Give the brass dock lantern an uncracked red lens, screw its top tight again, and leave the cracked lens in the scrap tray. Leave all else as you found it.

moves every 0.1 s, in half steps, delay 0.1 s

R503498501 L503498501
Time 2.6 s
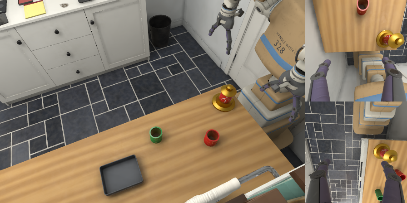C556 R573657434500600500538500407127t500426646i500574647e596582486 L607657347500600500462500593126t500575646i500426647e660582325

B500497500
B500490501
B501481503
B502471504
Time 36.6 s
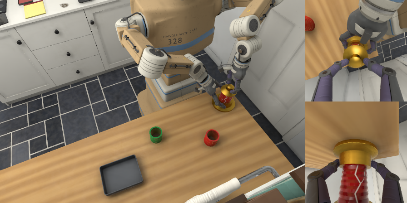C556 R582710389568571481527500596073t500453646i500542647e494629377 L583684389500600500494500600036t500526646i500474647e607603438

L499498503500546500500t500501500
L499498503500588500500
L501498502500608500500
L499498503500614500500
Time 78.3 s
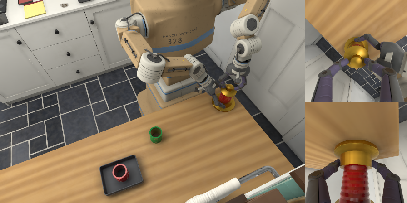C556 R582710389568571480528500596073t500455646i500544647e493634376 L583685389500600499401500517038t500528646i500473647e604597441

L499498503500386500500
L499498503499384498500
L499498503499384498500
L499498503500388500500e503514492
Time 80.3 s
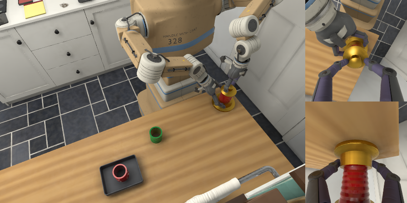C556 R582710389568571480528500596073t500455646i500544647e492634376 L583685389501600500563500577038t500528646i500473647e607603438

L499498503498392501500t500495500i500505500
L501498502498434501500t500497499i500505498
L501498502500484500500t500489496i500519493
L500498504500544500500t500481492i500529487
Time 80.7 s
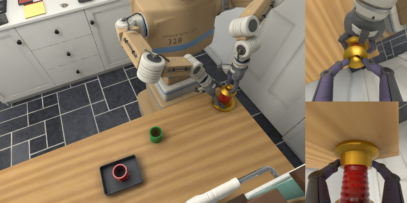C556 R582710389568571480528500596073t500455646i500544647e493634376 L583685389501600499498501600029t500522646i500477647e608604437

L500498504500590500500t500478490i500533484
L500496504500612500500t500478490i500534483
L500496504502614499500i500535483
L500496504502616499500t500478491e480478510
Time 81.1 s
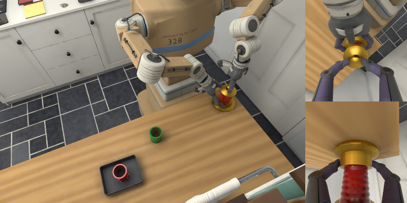C556 R582710389568571480528500596073t500455646i500544647e493634376 L583685389500600499548501588025t500520645i500478646e607602438

L498496505502612499500
L498496505500614500500
L498496505500616500500t500479491i500534484
L499496507502616499500t500479491i500532485
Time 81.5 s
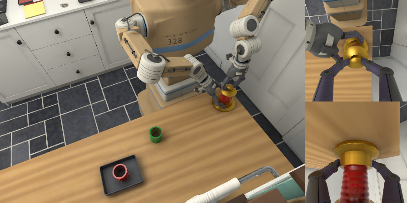C556 R582710389568571480528500596073t500455646i500544647e493634376 L583685388500600499597500524025t500520645i500479646e604598441

L499498507502614499500t500480492i500531486e489496501
L499498507502614499500t500481492i500530487e496502497
L500498509502616499500i500529487e500506496
L502498508502614499500t500481492i500528488e501506497
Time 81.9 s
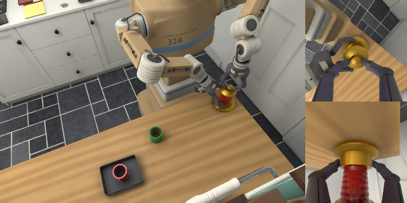C556 R582710389568571480529500596073t500455646i500544647e493633376 L583685388500600499582499443025t500521645i500479646e602596442

L502498508500616500500t500481493i500527489e499502498
L503498507500616500500i500526489e499502498
L503498507502616499500e498504496
L503498507501616497500t500482493i500524490e498506496
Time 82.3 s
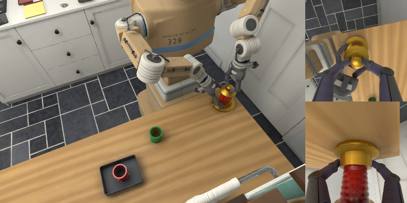C556 R581710389568571480529500596073t500455646i500544647e492634376 L582685389500600499513499401025t500522646i500480646e603595442

L503498507501614497500t500483493i500522491e498504496
L504498505502614499500t500484494i500520492e500506496
L503498505502612499500i500519493
L503498505500614500500e497502499
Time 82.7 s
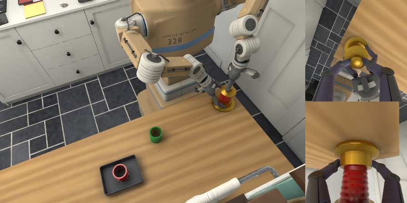C556 R581710389568571480528500596073t500455646i500544647e492634376 L582685389500600499427500432025t500522646i500480646e602595442

L503498505502616499500e500506496
L503498505502616499500t500484494e500506496
L500498504502614499500e498506496
L501498506502612499500
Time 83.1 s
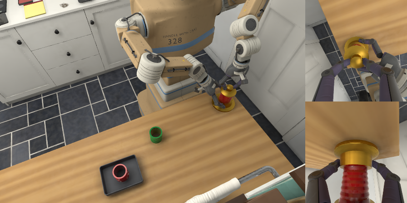C556 R581710389568571480528500596073t500455646i500544647e492634376 L583685389501600499400501499026t500522646i500480646e602596442

L501498506502608499500t500489496i500514495
L501498506500570500500t500497499i500505498
L501498506500526500500t500502500i500499500
Lt500504500i500498500
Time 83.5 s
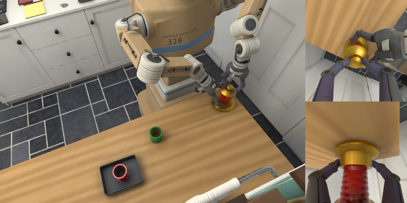C556 R581710389568571480528500596073t500455646i500544647e493634376 L582685389501600499423501564027t500521645i500478647e601594443

Lt500505500i500497500
hold
Lt500501500
L501498502500492500500t500501501i500498500
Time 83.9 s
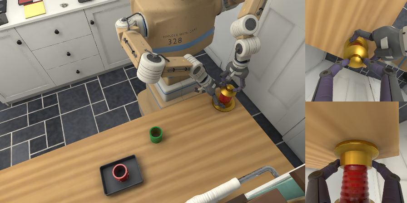C556 R582710389568571480528500596073t500455646i500544647e493634376 L583685389501600500424501565035t500526645i500475647e601594443

L501498502500454500500
L501498502498412501500
L499498503498390501500
L499496503498386501500
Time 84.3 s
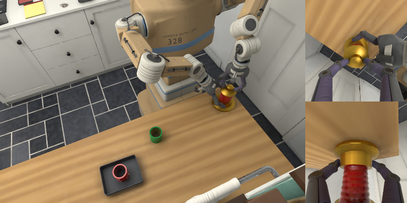C556 R582710389568571480528500596073t500455646i500544647e493634376 L583685389501600499404501527037t500527646i500473647e603596441

L498496501500388500500
L501498502500386500500
L499498503500386500500
L499498503497386499500
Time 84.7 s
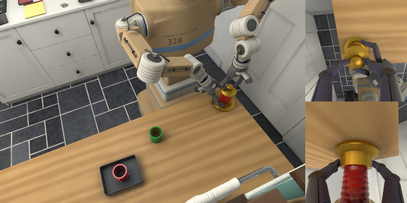C556 R582710389568571480528500596073t500455646i500544647e493634376 L583685389500600500410500456038t500527646i500473647e606599440

L499498503499386498500
L501498502500386500500e500514491
L499498503498386501500e498504496
L499498503498388501500e497500499
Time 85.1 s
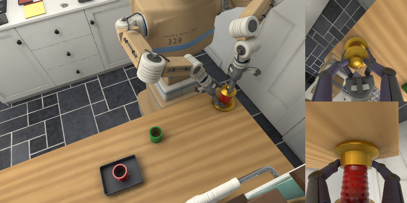C556 R582710389568571480528500596073t500455646i500544647e493634376 L583685389501600500473500404038t500527646i500473647e607603438

L499498503500388500500
L501498502500384500500e496506495
L499498503498386501500e497500499
L499496503498384501500e496498500
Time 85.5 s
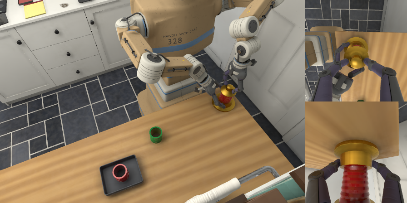C556 R582710389568571480528500596073t500455646i500544647e493634376 L583685389501600500562499421038t500527646i500473647e607603438

L499498503500386500500e495502498
L499498503500388500500e496504497
L499498503498384501500e499502498
L502498504498384501500t500493500i500506500e499502498
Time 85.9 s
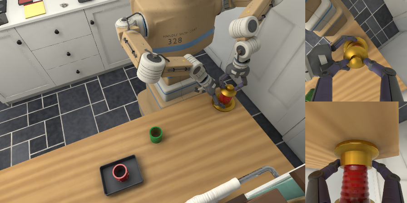C556 R582710389568571480528500596073t500455646i500544647e492634376 L583685389501600500598499482038t500527646i500473647e607603437

L501498502498388501500t500496499i500505499e497502499
L499498503498394501500t500485495i500521493
L499498503500434500500t500495500i500499500
L501498502500482500500t500493498i500510497
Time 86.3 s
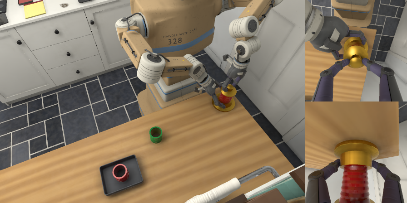C556 R582710389568571480528500596073t500455646i500544647e493634376 L583685389501600499580500560028t500522645i500478646e607603437

L499496503500542500500t500481493i500528488
L499498503500590500500t500470484i500544475
L499498503500610500500t500469483i500545472
L499498503502612499500t500468483i500545473
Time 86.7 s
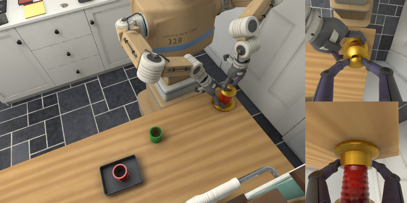C556 R582710389568571480528500596073t500455646i500544647e492634376 L583685389501600499591500541025t500520645i500479646e607603438

L499496503502614499500
L499496503500614500500e485480510
L500498504500614500500
L498498505500614500500
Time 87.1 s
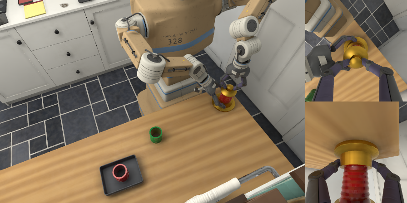C556 R582710389568571480528500596073t500455646i500544647e493634376 L583685389500600499587499451024t500520645i500479646e604598441

L498496505502614499500
L501498506501614497500e491498500
L501498506499614498500e498504496
L501498506500614500500e503504496
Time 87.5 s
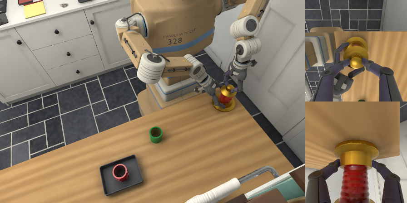C556 R582710389568571480528500596073t500455646i500544647e493634376 L583685388501600499531499405024t500520645i500480646e602596441

L501498506502612499500e498504496
L502498508502612499500e500506496
L503498507502614499500e501504497
L503498507502606499500e499504498
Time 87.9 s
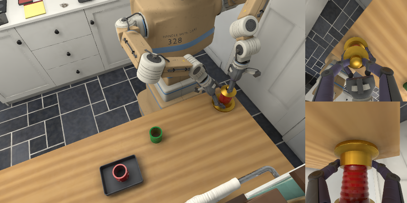C556 R581710389568571480529500596073t500455646i500544647e492634376 L582685388501600499450500413024t500520645i500480646e602596441

L503498507500568500500e498504496
hold
hold
hold
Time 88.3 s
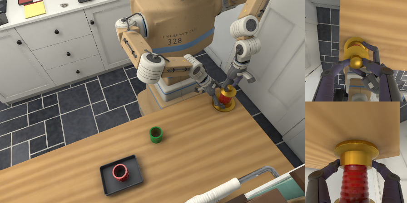C556 R581710389568571480529500596073t500455646i500544647e492634376 L582685388500600499414500449024t500521645i500480646e603596442

L503498507502516499500
L503498507501536497500e499508494
L503498507499542498500e500506496
L503498507500542500500e499502498
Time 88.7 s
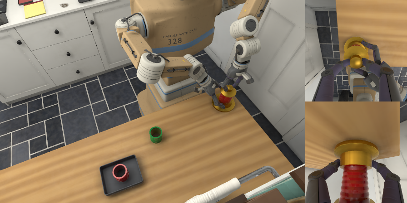C556 R581710389568571480529500596073t500455646i500544647e493634376 L582685388501600499407500464024t500520645i500480646e603596442

Ri500448480 L503496507502544499500e498504496
L503498507502546499500e496504495
L503498507502544499500e495502498
L503496507500542500500e497502499
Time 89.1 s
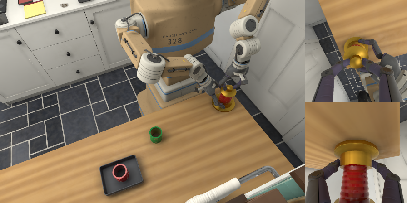C556 R581710389568571480529500596073t500455646i500544646e493634376 L582685388500600499400500491024t500520645i500480646e603596441

L503498507500534500500e501504497
R502498504500500500500 L502498504500486500500e496504495
R501498502
R501498502500498500500
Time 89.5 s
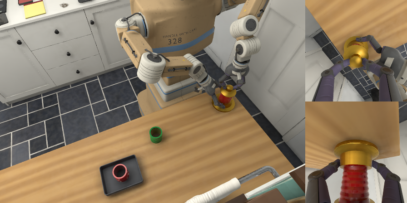C556 R581710389567571479530500595073t500455646i500544646e493634376 L582686389500600500400500505024t500520645i500480646e602596442

hold
hold
L500498500500500500500
L500498500
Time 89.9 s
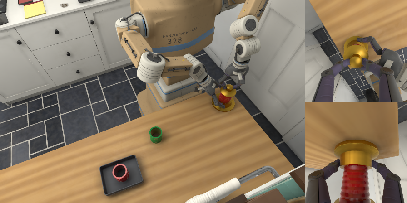C556 R581710389568571480529500596073t500455646i500544646e493634376 L582686389500600500400500501024t500520645i500480646e602596442

hold
hold
Rt500524496i500465492 L501498497497496499500t500480492i500529487
Rt500504500i500494500 L500498496t500496499i500506499
Rt500498500i500501500 L499498494t500502500i500499500e503512492
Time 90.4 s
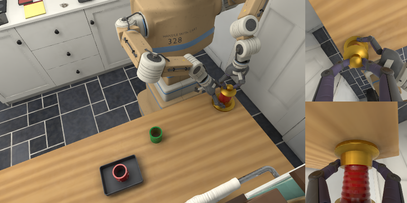C556 R581710389568571480529500596073t500456646i500545646e493634376 L582686390500600500400500502024t500520645i500480646e602596442

Rt500496500i500503500 L499494494498496501500t500504500i500497500e505512491
Rt500491500i500506500 L501478497t500508500i500493500
R496494502t500487500i500511500 L502456504t500513500i500487500
R478486510t500490500i500511500 L509434514t500510500i500489500
